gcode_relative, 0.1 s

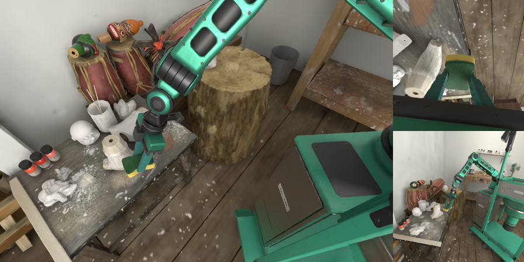R 390 667 140, -15 42 -90, -94 -35 0, 49. Camera 55 494 733, 61 -4 -79, -7 -100 0

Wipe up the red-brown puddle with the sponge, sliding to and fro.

G91 G1 X19.5 Y-12.2 Z-5.8 A0.0 B0.0 C-0.9 S47.0
